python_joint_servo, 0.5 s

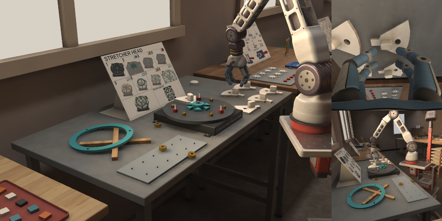R joints 55 22 118 -16 37 -9, 544 -423 70, -9 -15 -98, 84 -55 1, 41, tips 18 -29 147, 18 29 147, -18 29 147, -18 -29 147. Torso joints 373. Base. Camera 771 1427 584, 7 -94 -34, -100 -7 -2
arm.servo_j([0.956, 0.392, 2.053, -0.272, 0.642, -0.163])
arm.gripper.move(0.041)
arm.move_thumb(0.018, -0.029, 0.147)
arm.move_index(0.018, 0.029, 0.147)
arm.move_middle(-0.018, 0.029, 0.147)
arm.move_ring(-0.018, -0.029, 0.147)
torso.move(0.373)
base.move(0.000, 0.000, 0.000)

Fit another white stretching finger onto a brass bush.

arm.servo_j([0.957, 0.444, 2.073, -0.301, 0.571, -0.136])
arm.move_thumb(0.018, -0.028, 0.147)
